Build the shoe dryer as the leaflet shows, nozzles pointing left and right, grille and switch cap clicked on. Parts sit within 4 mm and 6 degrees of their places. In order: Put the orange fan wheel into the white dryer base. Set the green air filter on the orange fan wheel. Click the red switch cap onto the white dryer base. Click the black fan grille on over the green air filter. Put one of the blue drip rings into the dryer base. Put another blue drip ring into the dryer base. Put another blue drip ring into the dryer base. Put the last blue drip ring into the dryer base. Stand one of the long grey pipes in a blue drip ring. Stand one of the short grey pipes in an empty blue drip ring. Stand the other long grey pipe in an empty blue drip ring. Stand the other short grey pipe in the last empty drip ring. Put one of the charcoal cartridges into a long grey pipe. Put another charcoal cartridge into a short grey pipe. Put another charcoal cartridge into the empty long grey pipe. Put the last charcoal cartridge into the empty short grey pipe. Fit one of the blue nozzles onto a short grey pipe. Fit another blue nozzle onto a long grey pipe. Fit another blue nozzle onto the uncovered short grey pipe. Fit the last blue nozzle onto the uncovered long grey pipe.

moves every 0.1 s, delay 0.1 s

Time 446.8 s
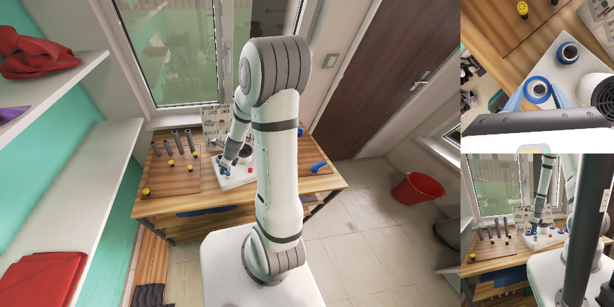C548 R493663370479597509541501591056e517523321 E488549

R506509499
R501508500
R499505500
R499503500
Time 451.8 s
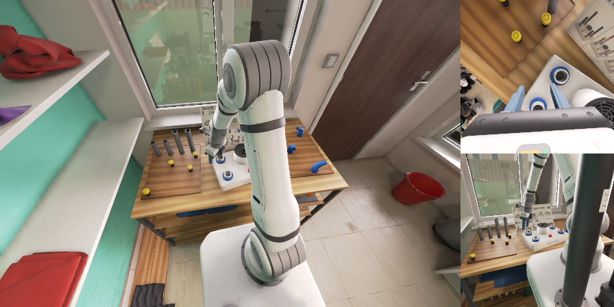C548 R475654383485598509550500586052e510525322 E488549

R459476529497509497500
R457478531497509497500
R455482533497509497500
R454485533497510497500
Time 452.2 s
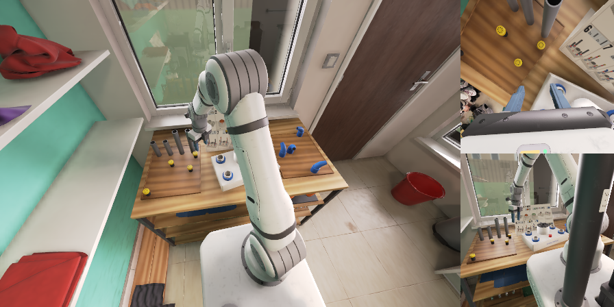C548 R457644395491599507561500579052e502530325 E488549

R453489533497510497500
R452493534498509498500
R451498535498508498500
R451500535498508498500
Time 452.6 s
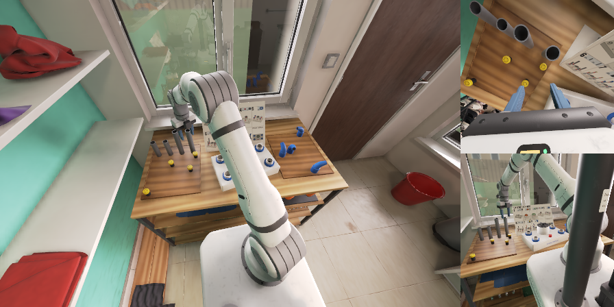C548 R437640409497600503572500570052e490542335 E488549

R456501532498507498500
R463501526499505499500
R475501518499503500500
R485500511
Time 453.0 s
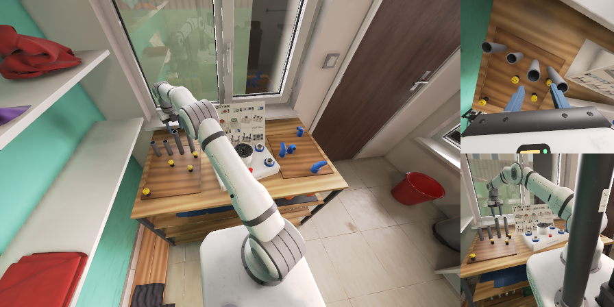C548 R419641420501600500578499563052e477566346 E488549

R492500506
R495500503
hold
hold
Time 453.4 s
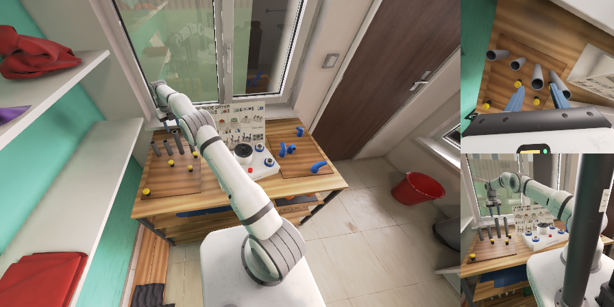C548 R416641423500600500578500562052e473576349 E488549

hold
R500509500500501500500
R500520501
R500529501500500500500
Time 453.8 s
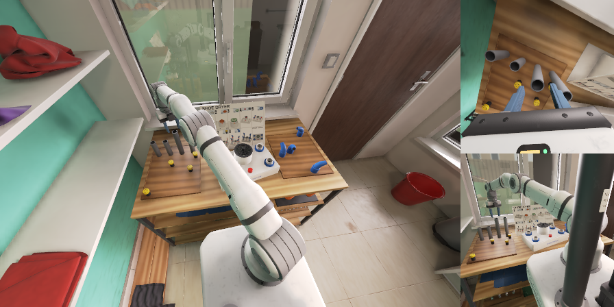C548 R416644423500600500579500562052e473577350 E488549

R500530501
R500523500
R500513500
R500505500
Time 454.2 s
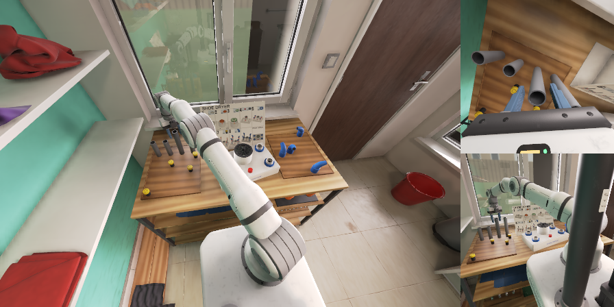C548 R416655423500600500579500562052e472580350 E488549

hold
hold
R500499500500500500467
hold
hold
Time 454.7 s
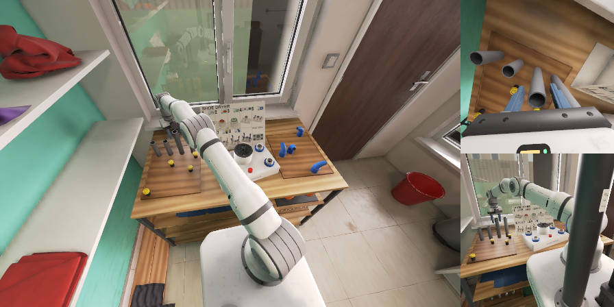C548 R416656423500600500579500562052e472581351 E488549

hold
hold
hold
hold
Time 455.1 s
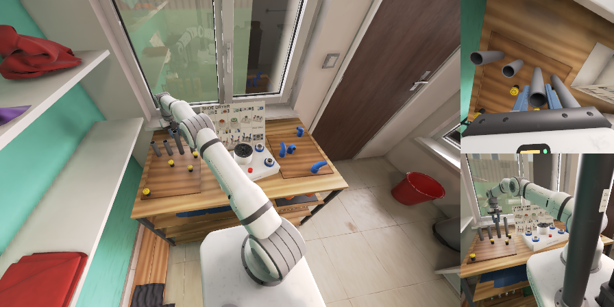C548 R416655423500600500579500562031e472581351 E488549

hold
R500492499
R501483499
R501472499
R503465498
R510463493
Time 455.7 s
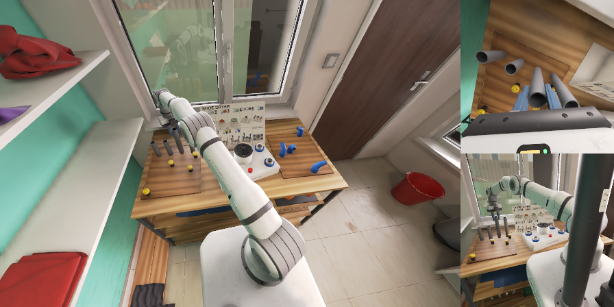C548 R416649423500600500579500562031e473578350 E488549

R520464486500501500500
R533468477500502500500
R542473471500502500500
R546479469500502500500
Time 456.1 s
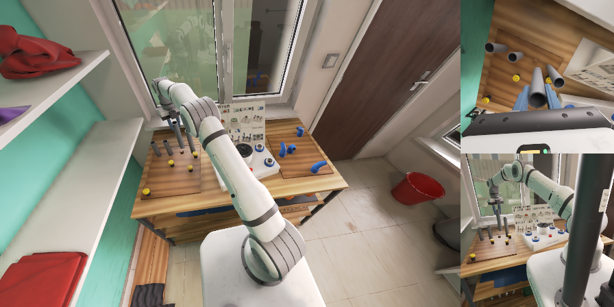C548 R424635418500600500579500561031e480560344 E488549

R547483471499502499500
R550486477499503499500
R553487484499503499500
R558488490500503500500
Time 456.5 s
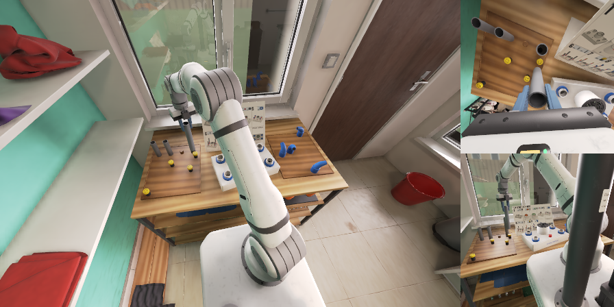C548 R444627407500600500581500558031e494538332 E488549

R561488495500503500500
R563489500500503499500
R564490504499503499500
R563491509499504499500
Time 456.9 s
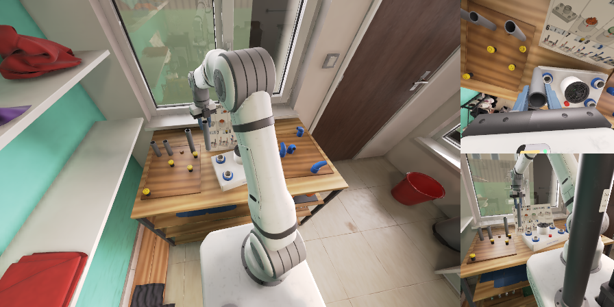C548 R470622405500600501584500554031e507528326 E488549

R563491511500504500500
R562491513500503499500
R562492514500503499500
R562494516500503499500
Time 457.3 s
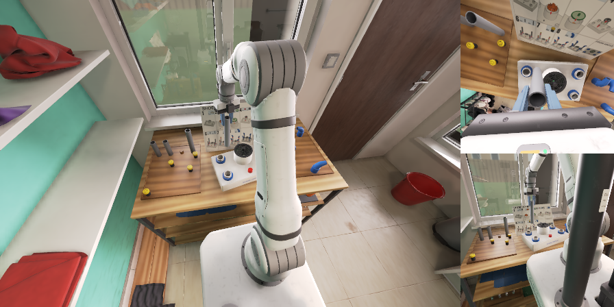C548 R496618410500600500587501550031e518525325 E488549

R562496516501503500500
R561500515500503500500
R559503515500503499500
R552509514500502499500
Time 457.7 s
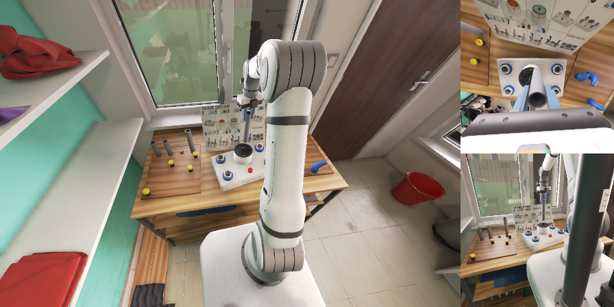C548 R519616416499600500588501547031e528527329 E488549

R542514511501502499500
R529519507
R519522505500501500500
R509520503
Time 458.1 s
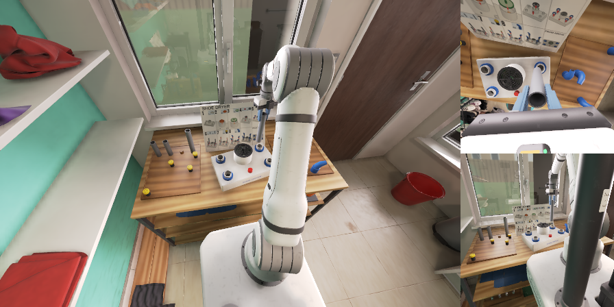C548 R541622422500600500590500544031e535531334 E488549

R503515501
R500509499
R500505499
R500504500
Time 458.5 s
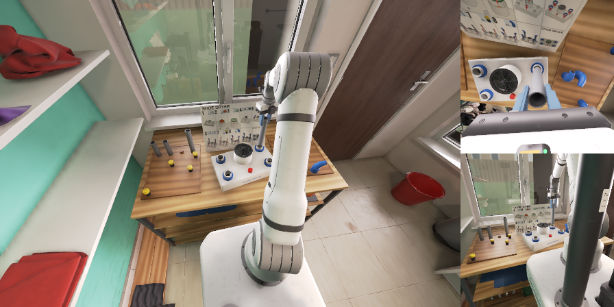C548 R543629423500600500590500543031e537533337 E488549

hold
hold
hold
R500500500
R500502500
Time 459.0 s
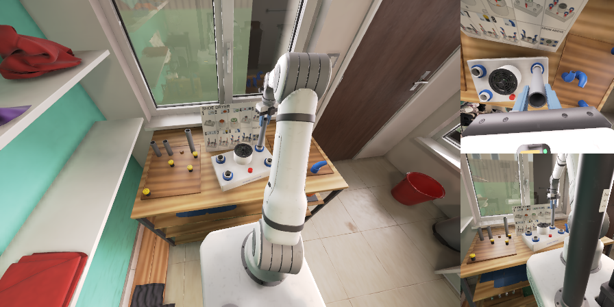C548 R543630423500600500590500543031e536533338 E488549

R500505500
R500506499
R500506499
R500505500
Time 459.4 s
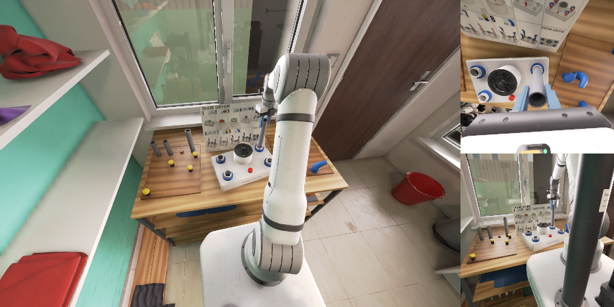C548 R543632423500600500590500543031e536534338 E488549

R500505500
R500505500
R500505500
R500505500
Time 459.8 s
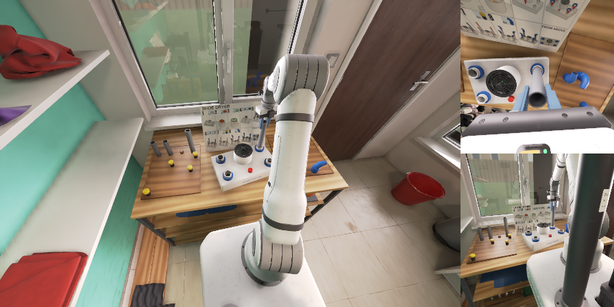C548 R543635423500600500590500543031e537534339 E488549

R500505500
R500505499
R500506499
R500506500
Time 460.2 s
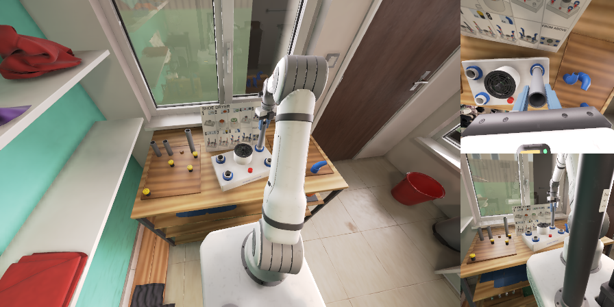C548 R543637423500600500590500543031e537535340 E488549

R500506500
R500505500
R500505500
R500504500
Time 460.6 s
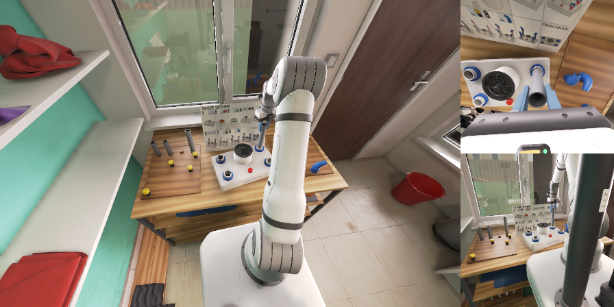C548 R543640423500600500590500543031e537536341 E488549

R500503500
R500503499
hold
hold
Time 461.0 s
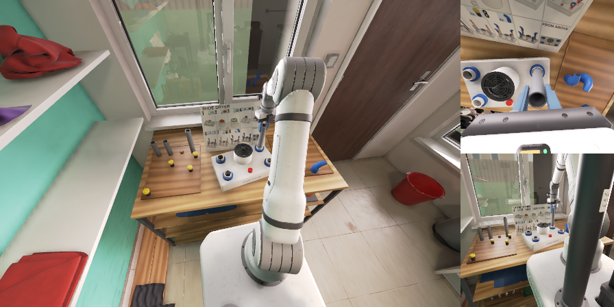C548 R543640423500600500590500543031e537536341 E488549

hold
R500500500
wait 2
R500500500
R500500500500500500513
hold
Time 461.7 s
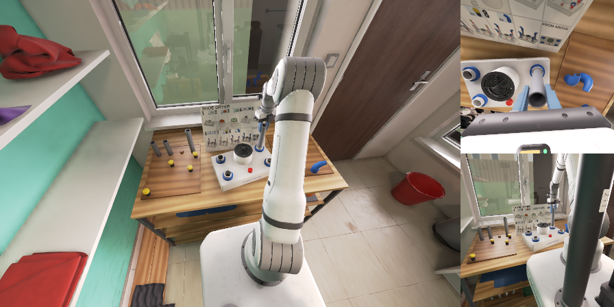C548 R543640423500600500590500543031e537536341 E488549

hold
hold
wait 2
R500497500
R500492500
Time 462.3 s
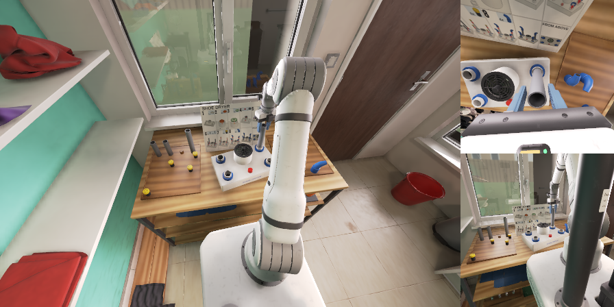C548 R543640423500600500590500543044e537536341 E488549

R500484499
R500476499
R497474500
R487479500
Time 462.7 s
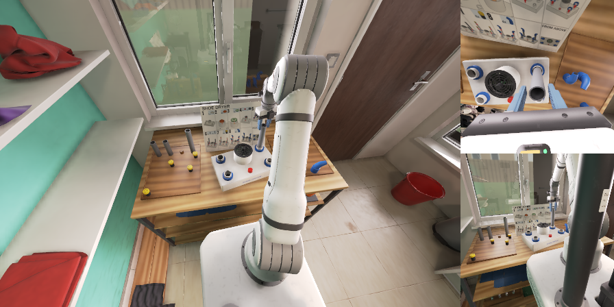C548 R543634423500600500590500543044e537534339 E488549

R473487500500500500508
R457492500501499500500
R445495500501498501500
R437496501502497501500
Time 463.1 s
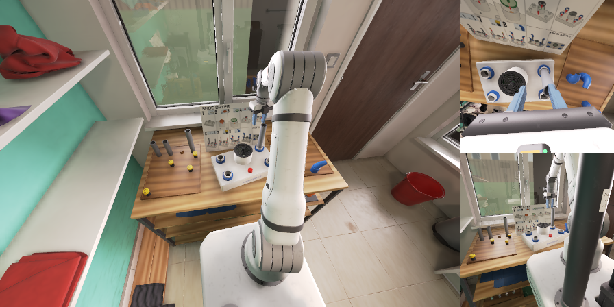C548 R533628423500600501590500544049e532532336 E488549

R435498502502497501500
R434499501502496502500
R435499500503496502500
R435500500503496502500
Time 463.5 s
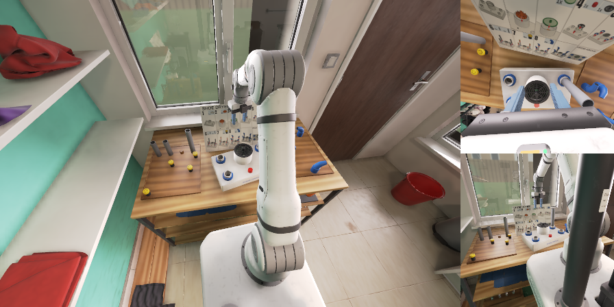C548 R505626422498600503588500548052e521532335 E488549

R434500501503496502500
R434501502503495502500
R435503501503495502500
R435504501503496502500
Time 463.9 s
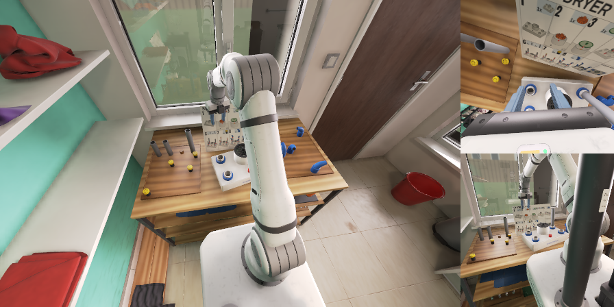C548 R477627422496600508585499553052e509534335 E488549

R435505501503496503500
R435507501503495503500
R436510501503495502500
R436513501502496502500
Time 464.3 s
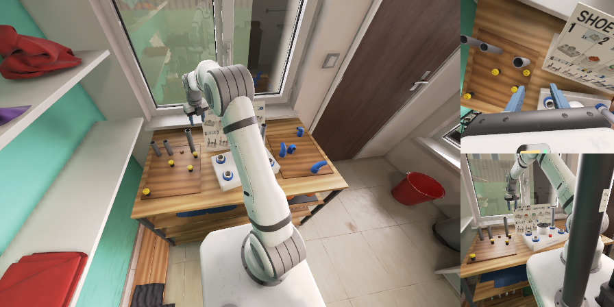C548 R453629422493599511582500558052e497541337 E488549

R436516501502496503500
R438521501503496503500
R440526501503496502500
R443531501502496502500
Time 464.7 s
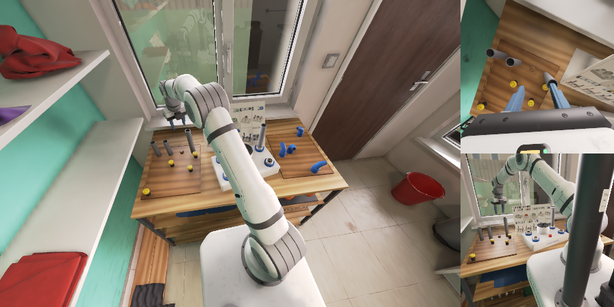C548 R422636421489598514577500563052e483553341 E488549

R449534501502497502500
R459536501502498502500
R472533501502498502500
R485525501
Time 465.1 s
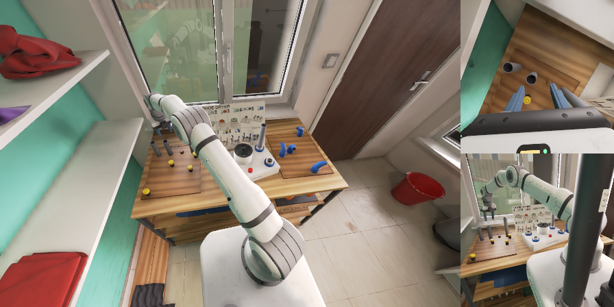C548 R401650421486598516574499567052e470571344 E488549

R495515501
R499508501
R500504500
R500501500
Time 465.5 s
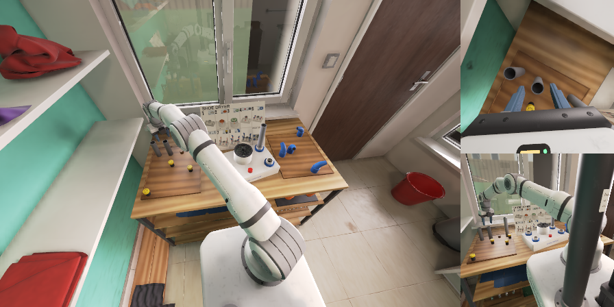C548 R396658421485597517574500568052e467578345 E488549

hold
hold
R501510500
R502520500
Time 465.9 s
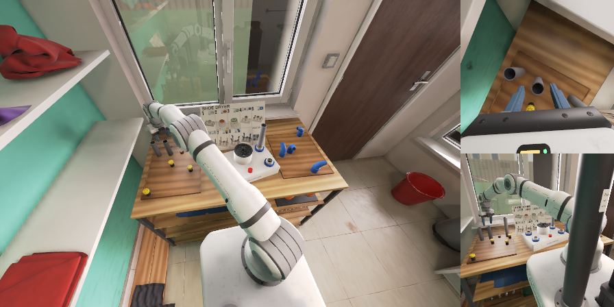C548 R396658421485597517574500568052e467578345 E488549

R502528500
R501530500
R500523500
R500513500
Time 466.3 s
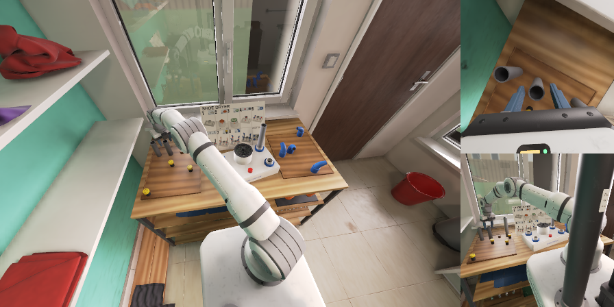C548 R397669421485597517574500568052e466582346 E488549

R500504500
hold
hold
R500500499500500500467
hold
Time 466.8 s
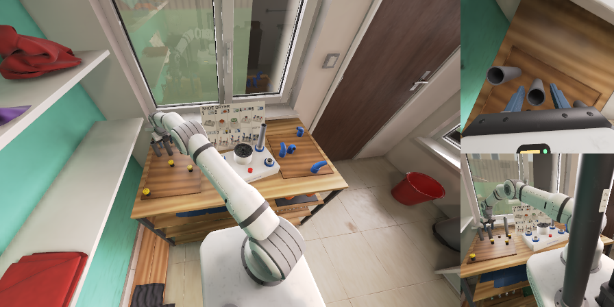C548 R397673421485597517574500568052e466584346 E488549

R500499500
hold
hold
hold
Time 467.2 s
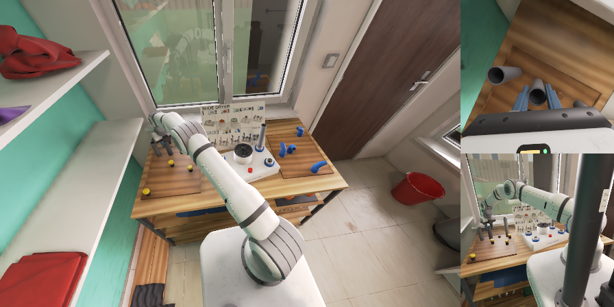C548 R397672421485597517574500568031e466584346 E488549

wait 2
R500492500
R500484500
R500475499
R503473498
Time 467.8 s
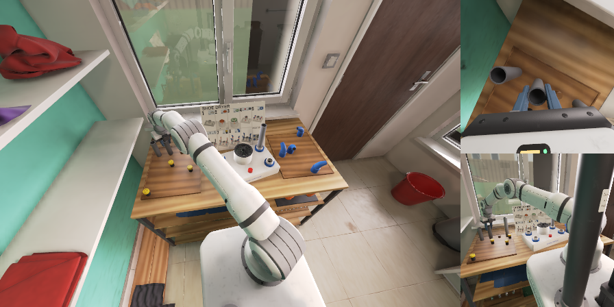C548 R397669421485597517574500568031e466582346 E488549

R512476493
R524482486
R538485477
R549486471500501500500
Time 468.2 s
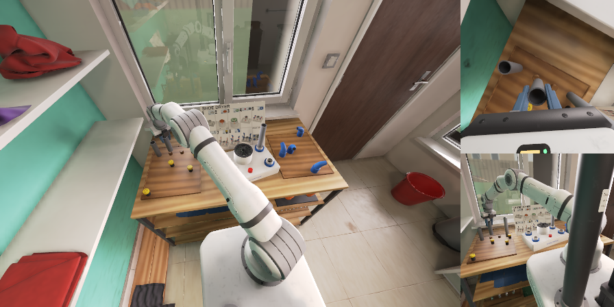C548 R402660418485597517574500568031e470570343 E488549

R555486467
R557487466499502499500
R557489466
R557490466499502499500
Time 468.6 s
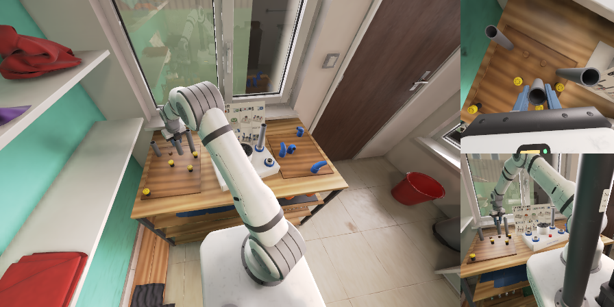C548 R424654406484597518575500566031e483546334 E488549

R558490466
R558490467499502499500
R557491467500502499500
R557491468500502500500
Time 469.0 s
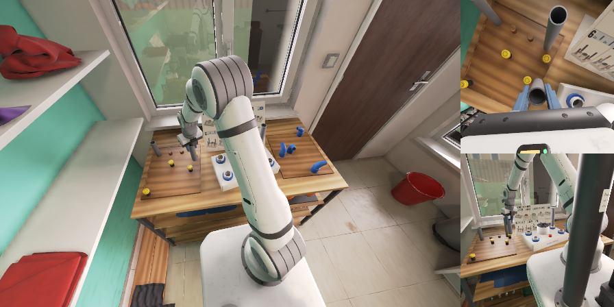C548 R449650392485597517576500565031e498530324 E488549

R558491469499502500500
R559491472499503499500
R559492476
R559492480500502499500
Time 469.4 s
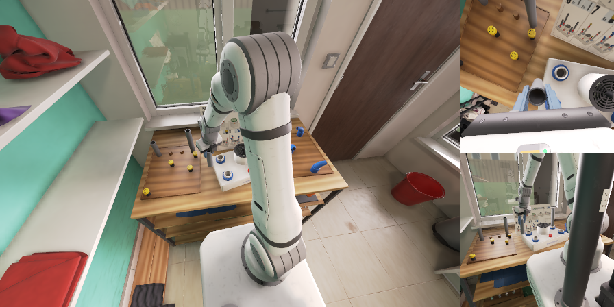C548 R474646380485597518579500562031e512520312 E488549

R560493485
R560494490499502499500
R558494496499503499500
R556495502
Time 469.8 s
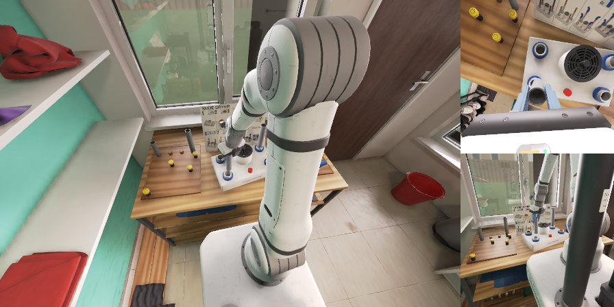C548 R499643373486597518580500560031e524515303 E488549

R553496508500502499500
R551498514
R552499522500501499500
R554500528500502500500
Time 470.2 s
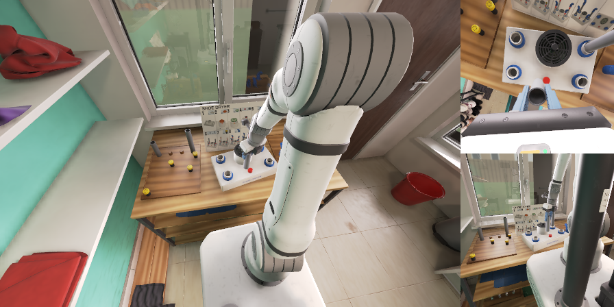C548 R522641376487597518582500558031e531515302 E488549

R556501532
R555502532500501499500
R548505528500501499500
R537507522
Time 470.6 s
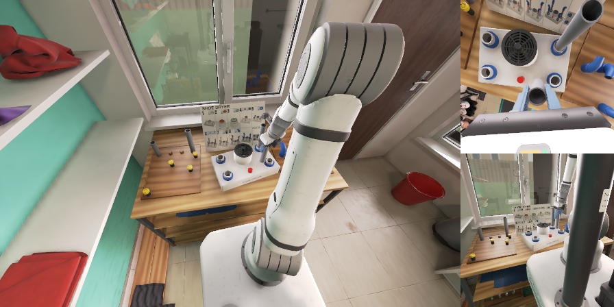C548 R541641387487597518583501556031e539519312 E488549

R523510514
R511511507
R503509503
R501506502
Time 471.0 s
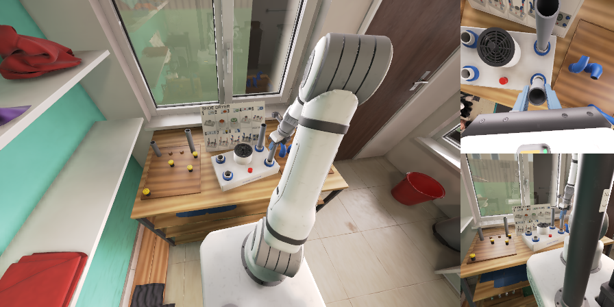C548 R555645395487597518583500555031e544522320 E488549

R500504500
R500502500
R500501500
hold
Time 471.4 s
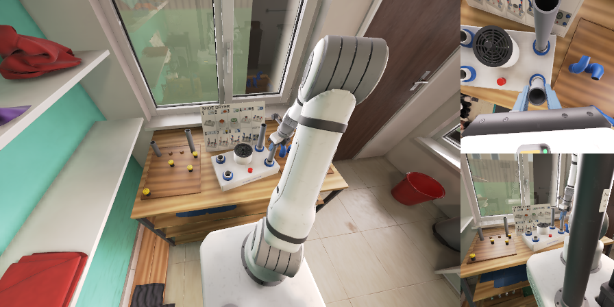C548 R555647395487597519583500556031e544523321 E488549

hold
hold
R499501500
R499503499
R499505499
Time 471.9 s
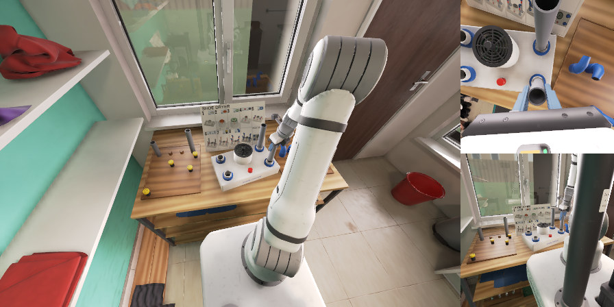C548 R555648395487597519583500556031e544523322 E488549

R499505499
R499505499
R500505499
R500506499
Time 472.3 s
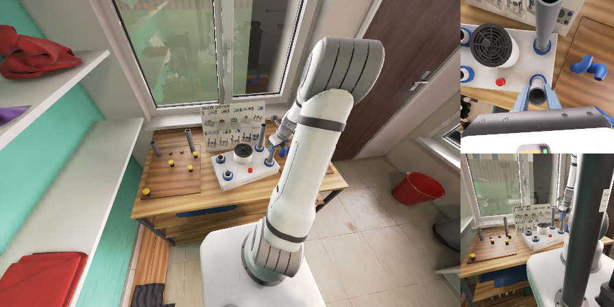C548 R554650395487597519583500555031e545524323 E488549

R500506500
R500506500
R500505500
R500505500500501500500
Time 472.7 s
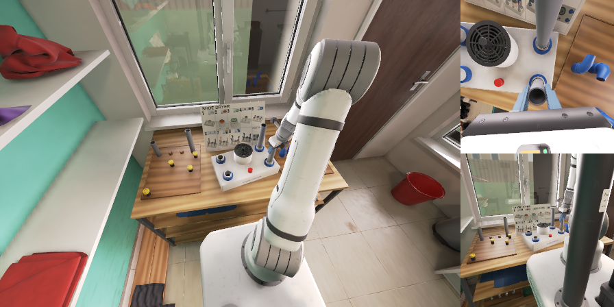C548 R555653395487597519583500556031e545525324 E488549

R500505500
R500506500
R500506500
R500505500
